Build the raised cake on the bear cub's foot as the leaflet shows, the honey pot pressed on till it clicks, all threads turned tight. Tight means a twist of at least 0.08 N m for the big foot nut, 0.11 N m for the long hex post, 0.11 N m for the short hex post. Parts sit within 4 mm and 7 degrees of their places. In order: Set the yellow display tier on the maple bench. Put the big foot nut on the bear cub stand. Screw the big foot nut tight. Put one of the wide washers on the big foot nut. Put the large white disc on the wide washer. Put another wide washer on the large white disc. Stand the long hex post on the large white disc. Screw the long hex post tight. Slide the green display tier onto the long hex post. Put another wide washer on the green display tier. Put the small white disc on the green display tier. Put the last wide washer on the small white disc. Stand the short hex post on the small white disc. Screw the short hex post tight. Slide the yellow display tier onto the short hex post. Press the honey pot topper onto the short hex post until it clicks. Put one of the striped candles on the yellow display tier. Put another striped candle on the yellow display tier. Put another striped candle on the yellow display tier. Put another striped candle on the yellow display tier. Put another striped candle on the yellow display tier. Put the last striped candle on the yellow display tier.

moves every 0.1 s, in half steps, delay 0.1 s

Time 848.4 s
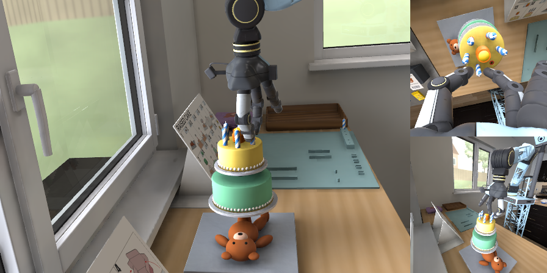C518 R519575496503600507541493591020t500477676i530624658m500521678r470623659e629474493

R503438503r500503497
R509430512500498500500r500502498
R524446540500490500500
R543472571500480500500
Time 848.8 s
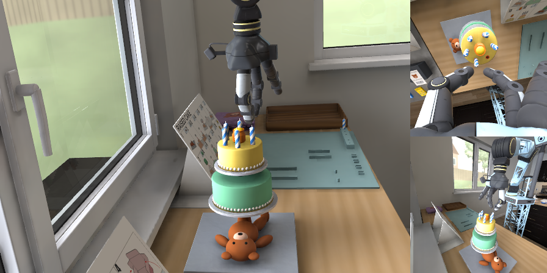C518 R521563499502600507538493592020t500477676i530623658m500521678r470625657e633468496

R555498592500476500500i500502498
R558514594502476499500
R557524592502476499500
R557528592502474499500
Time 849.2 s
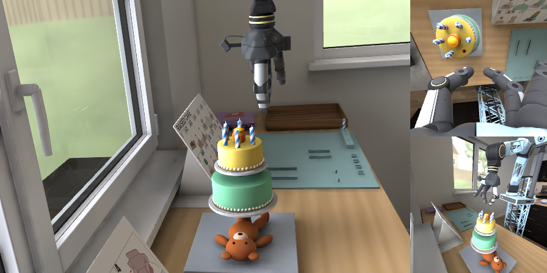C518 R532565518501600507522493597020t500477676i530623659m500521678r470625657e641457504

R558528593502474499500
R558528594502476499500
R555530592499476498500e521474537
R556528594500476500500e520478540
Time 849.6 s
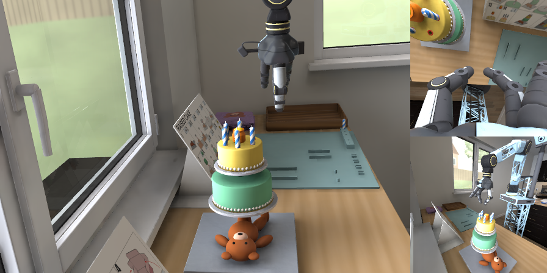C518 R544571538499600507503493600020t500477676i530623659m500521678r470625657e646450513

R558528594502476499500e518478542
R557528592502476499500
R555530592502476499500
R555530592502476499500
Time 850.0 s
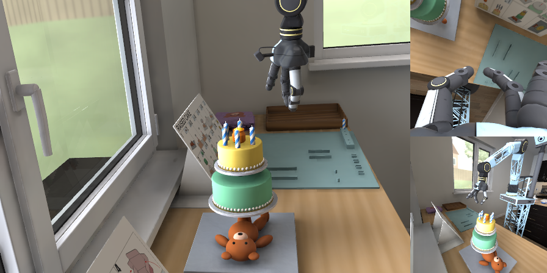C518 R555577557498600507485492599020t500477676i530623659m500521678r470625657e649445522

R557528592502476499500
R558528593500476500500
R558530593500476500500
R556530594502476499500
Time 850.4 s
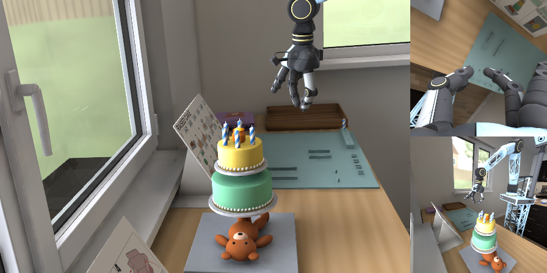C518 R567583576497600507468493594020t500477676i530623659m500521678r470625657e652443534

R558530593502476499500
R557530592500476500500
R556530594500476500500
R558530594502476499500
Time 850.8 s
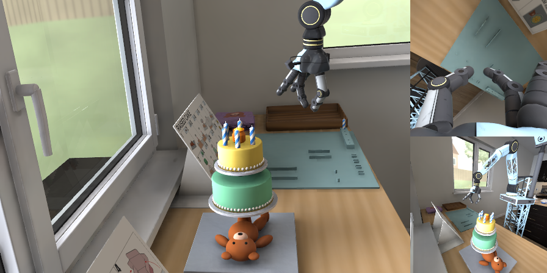C518 R578590595496600506451493587020t500477676i530623659m500521678r470625657e653442546

R556530594503476501500
R557528592501476502500
R558528593500476500500
R558530594502476499500
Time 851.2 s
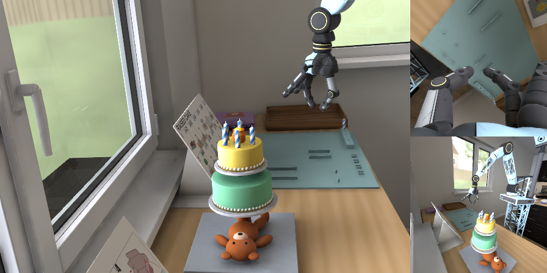C518 R590596615494600506436492577020t500477676i530623659m500521678r470625657e654442559

R555530592502476499500
R556530594500476500500
R558528594500476500500
R558530594501476502500e515516571
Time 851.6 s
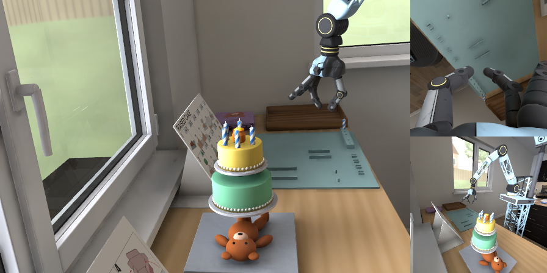C518 R601602634494600505424492564020t500477676i530623659m500521678r470625657e657445575

R557530592501476502500e516518573
R558530593502476499500e521522577
R558530593502476499500e526524578
R558528594501476502500
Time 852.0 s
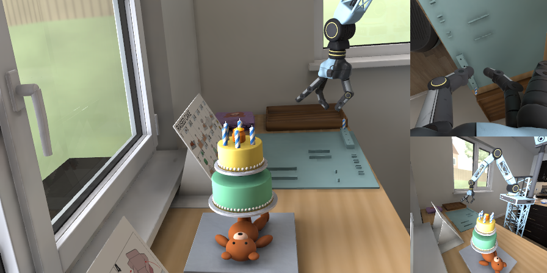C518 R612609653493600504413492549020t500477676i530623659m500521678r470625657e660450591

R557528592501476502500
R558530593500476500500
R555530592502476499500
R555530592503476501500
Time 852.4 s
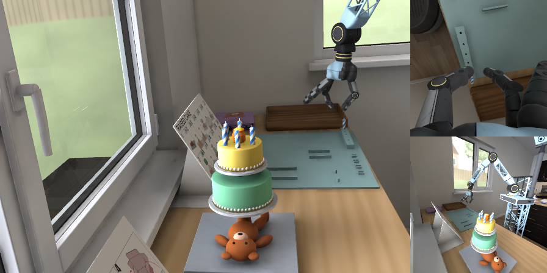C518 R624615673492600502406492533020t500477676i530623659m500521678r470625657e667456607

R556532590501476502500
R554536584500478500500
R536540559502486499500
R518540530503494501500
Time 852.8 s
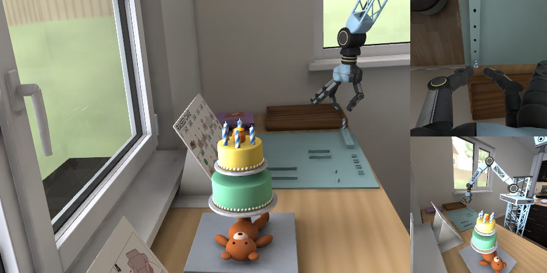C518 R634622689492600501402492519020t500477676i530623659m500521678r470625657e674465622

R505526509503498501500
hold
hold
R499498498500500500500
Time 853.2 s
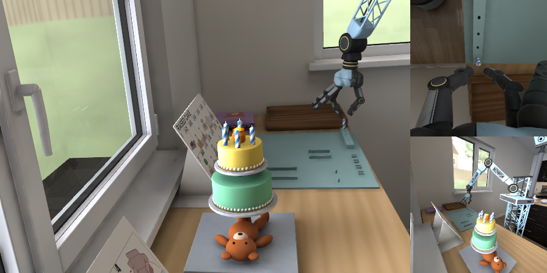C518 R634626690491600502402491517020t500477676i530623659m500521678r470625657e674467624

hold
hold
R500500500
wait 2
R499516498
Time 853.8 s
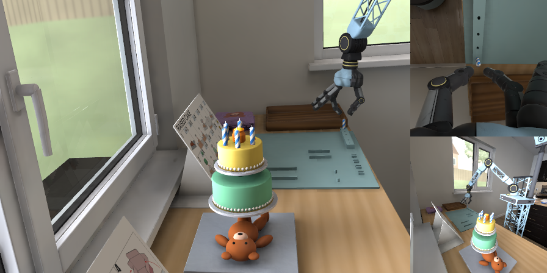C518 R634626690491600502402491517020t500477676i530623659m500521678r470625657e674467624

R497534497
R497546497
R499542498
R499530498
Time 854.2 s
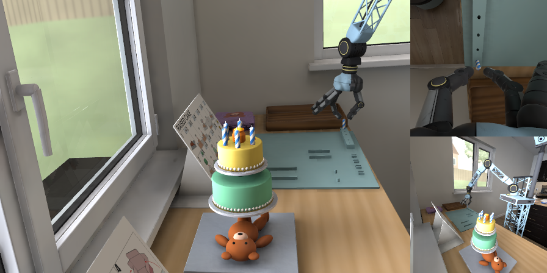C518 R634633690492600501402491517020t500477676i530623659m500521678r470625657e672472627

R500520500
hold
hold
hold
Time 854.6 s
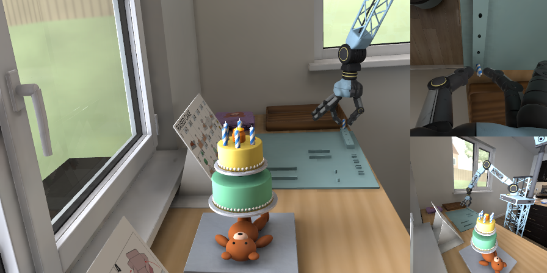C518 R634636690491600501402491517020t500477676i530623659m500521678r470625657e672473629

hold
Rt500502500i500502498m500498500
Rt500505500m500494500
hold
Rt500505500m500494500
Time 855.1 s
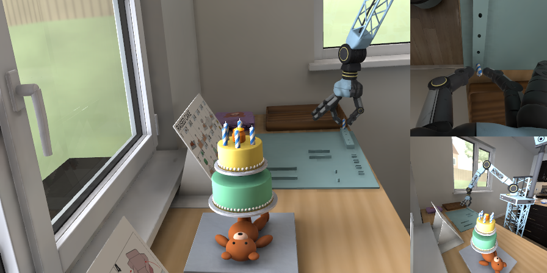C518 R634636690491600502402491517015t500480676i530622659m500518678r470625657e672473629

Rt500505500m500494500
Rt500502500m500499499
Rt500502499i500502498m500495498r500499501
Rt500505497i500499501m500490495r500494505
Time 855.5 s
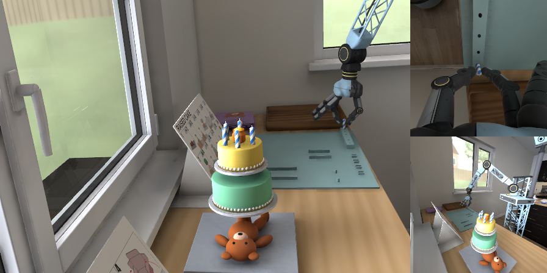C518 R634636690491600502402491517010t500483676i530622659m500515679r470625657e672473629

Rt500507497i500494505m500487495r500493506
Ri500492507r500493506
Ri500491507r500492506
Ri500492506r500492506
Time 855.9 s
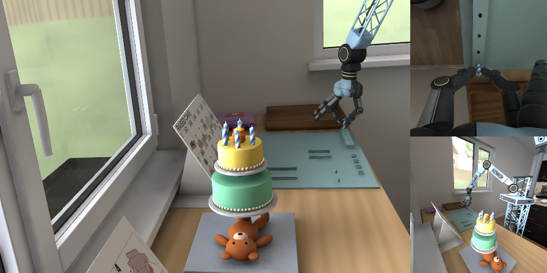C518 R634636690491600502402491517007t500483675i530616665m500514678r470618663e672473629

Rr500492506
R500498500i500497502r500492505
R500488500r500492505
R500476500r500493504
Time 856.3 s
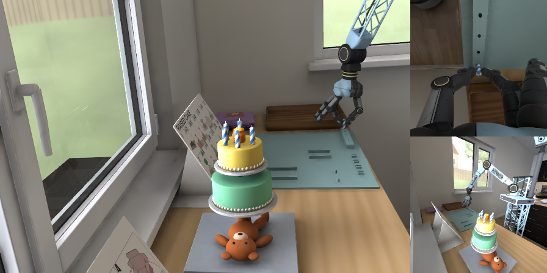C518 R634636690491600501402491517007t500483675i530609670m500513678r470608670e672473628

R499464498i500499500r500493504
R496460491
R481454469500504500500i500498501r500495502e486464458
R464454441500510500500i500494503r500496502
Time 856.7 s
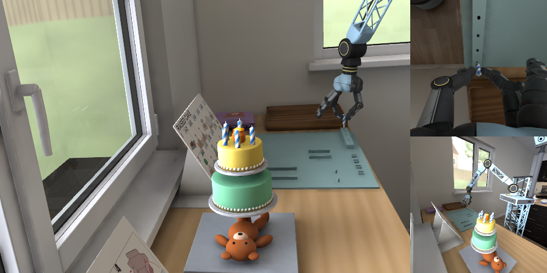C518 R633629689491600502402491518007t500483675i530607671m500513678r470601674e672467623

R447456420500512500500
R441464409499514498500i500495503r500496501
R442468406497514499500i500495503r500497501
R440470405498514501500
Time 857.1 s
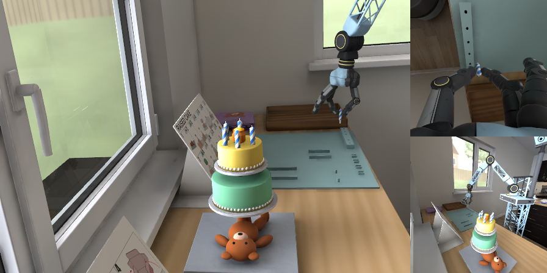C518 R623620672492600503404491527007t500483675i530601674m500513678r470596676e665458608

R442468407500514500500
R442470407500514500500i500499500
R440470405499512498500
R440468407497512499500
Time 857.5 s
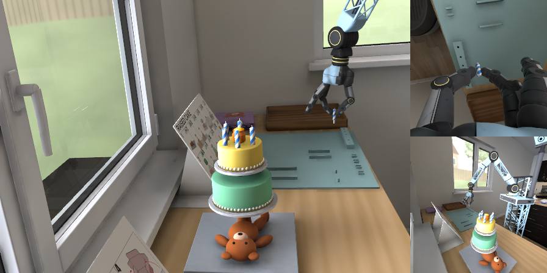C518 R611614653491600504407491536007t500483675i530598676m500513678r470595676e659452593

R441468407498514501500i500498500
R441468409500514500500
R442470407500514500500i500497501
R440470405498514501500
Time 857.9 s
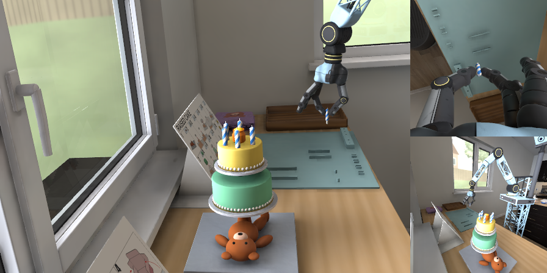C518 R599607634492600505411491545007t500483675i530595676m500513678r470595676e655447577

R442470407497514499500
R442468407499512498500
R440468407500512500500e486488424
R442468407500514500500
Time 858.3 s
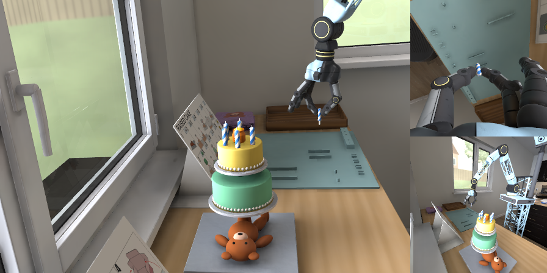C518 R587601614493600505416491554007t500483675i530594676m500513678r470595676e653444562

R440468407500514500500
R442468406498514501500
R442468407498514501500
R443468408500514500500
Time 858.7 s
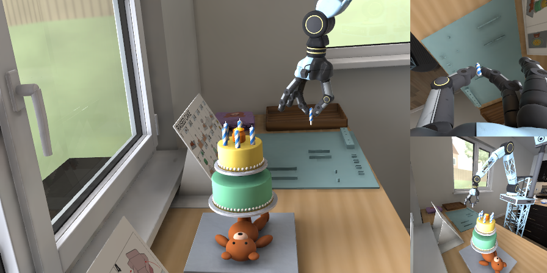C518 R576594595493600506423491563007t500483675i530594676m500513678r470595676e651443549

R441470407500512500500
R440470407500512500500
R442470407498514501500
R442468406498514501500
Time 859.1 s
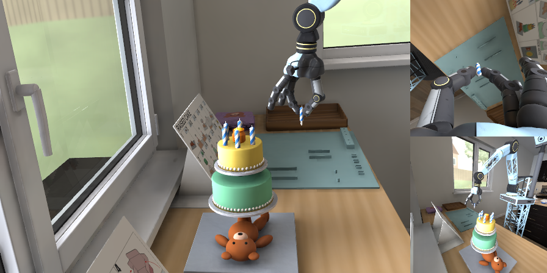C518 R564588575494600507429491570007t500483675i530594676m500513678r470595676e650443537

R442468407500514500500
R443468408500514500500
R442470406500514500500e484518448
R441470409498512501500e482520449
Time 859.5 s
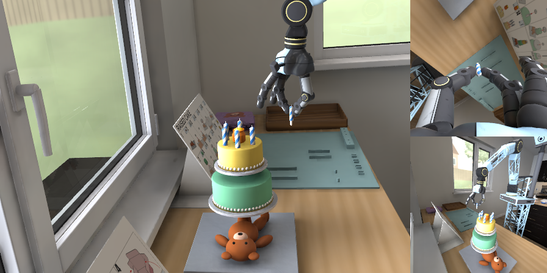C518 R552581556494600507437491577007t500483675i530594676m500513678r470595676e647446527

R441468407498512501500
R442468407500514500500
R443470408500514500500
R443470408500514500500
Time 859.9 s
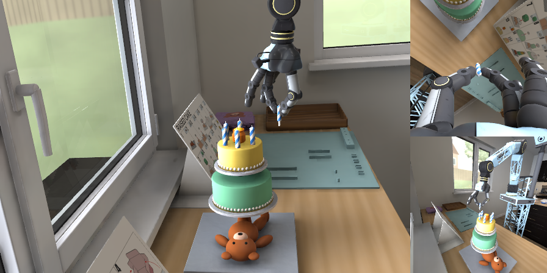C518 R540574537495600508445491583007t500483675i530594676m500513678r470595676e643451516

R441468409498514501500
R443468408498514501500
R443470408498512501500
R446478411500512500500
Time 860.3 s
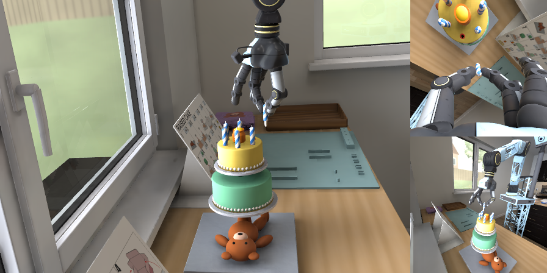C518 R528568518496600508454491588007t500483675i530594676m500513678r470595676e638458508

R460500436500510500500
R475522463
R490520487
R497508497
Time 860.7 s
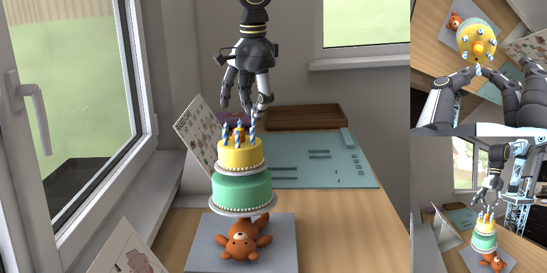C518 R521569506497600509459491591007t500483675i530594676m500513678r470595676e633464504

hold
hold
hold
hold
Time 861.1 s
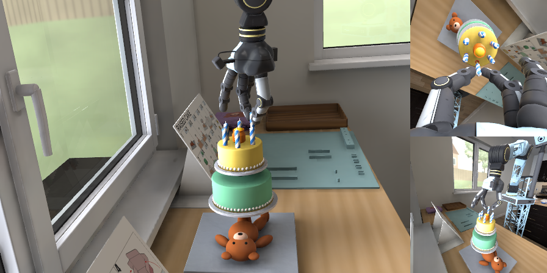C518 R521569505496600508458491591007t500483675i530594676m500513678r470595676e633464504

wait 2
R501508504498500501500
R502514506496500500500
R501516504
R501514502
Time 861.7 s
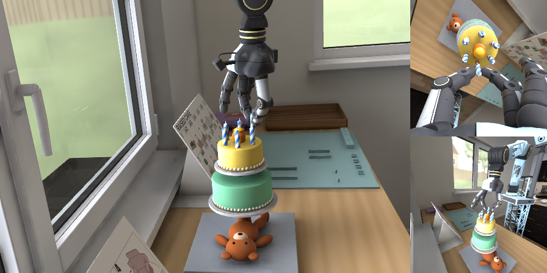C518 R521571506497600506459493591007t500483675i530594676m500513678r470595676e632464505

R502516499
R500518500
R501518502
R500516500
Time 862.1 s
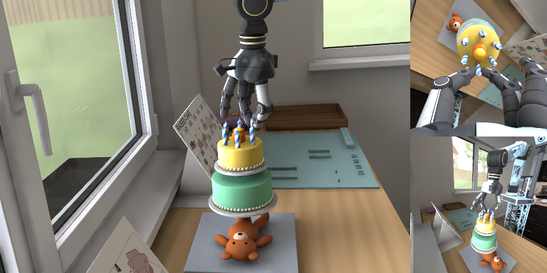C518 R521575506497600506458493591007t500483675i530594676m500513678r470595676e632465505

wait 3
Rt500505498m500492497
Rt500502499m500497499
Rt500499500m500501500
hold
Rt500499500m500501500
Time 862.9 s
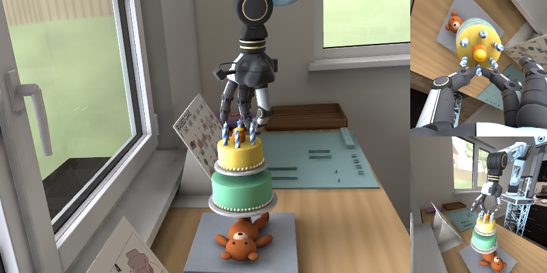C518 R521576506497600506458493591011t500481676i530594676m500516678r470595676e631466504

Rt500499500
Rt500497500m500503500
Rt500495500m500504500
Rt500496500i500502499r500502499
Rt500498500i500515492m500503500r500515492
R500496500i500517491r500520489
R500482500i500517490r500520488
